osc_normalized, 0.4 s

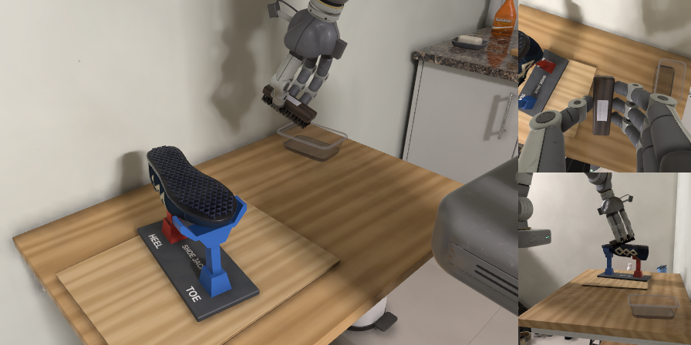R 587 35 269, 36 12 -92, 34 -94 1, 28, tips 0 -30 175, 30 22 178, 0 22 177, -30 22 177. Base. Camera -90 613 588, 70 -52 -49, -60 -80 -1

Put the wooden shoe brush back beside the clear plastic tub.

[-0.145, -0.408, -0.392, -0.068, 0.194, -0.073, 0.83, 0.000, 0.000, 0.000, 0.000, 0.000, 0.000, 0.000, 0.000, 0.000, 0.000, 0.000, 0.000, 0.000, 0.000, 0.000]
